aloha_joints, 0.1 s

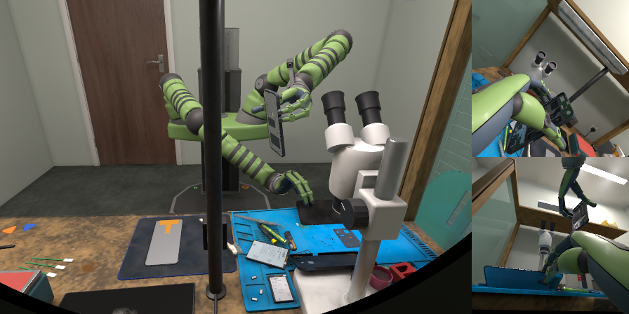R joints -14 105 36 51 -19 -85 -30, 815 240 34, 96 25 -16, 23 -27 94, 1, tips 14 32 146, 23 46 144, 6 50 144. L joints 36 44 53 103 1 -26 23, 809 116 290, 52 -82 -23, -85 -52 -7, 79, tips 14 4 146, 23 -89 144, 6 -89 145. Torso joints 358. Camera 1431 -2 440, -92 6 -39, 6 100 1
[0.622, 0.772, 0.918, 1.789, 0.024, -0.455, 0.402, 0.67, 0.014, 0.004, 0.146, 0.023, -0.089, 0.144, 0.006, -0.089, 0.145, -0.250, 1.828, 0.623, 0.889, -0.333, -1.489, -0.519, 0.01, 0.014, 0.032, 0.146, 0.023, 0.046, 0.144, 0.006, 0.050, 0.144, 0.358]

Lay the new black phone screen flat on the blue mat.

[0.622, 0.772, 0.918, 1.789, 0.025, -0.455, 0.402, 0.54, 0.015, -0.011, 0.149, 0.022, -0.072, 0.142, 0.005, -0.082, 0.144, -0.250, 1.828, 0.624, 0.888, -0.332, -1.488, -0.518, 0.03, 0.015, 0.030, 0.146, 0.023, 0.048, 0.143, 0.006, 0.051, 0.143, 0.358]
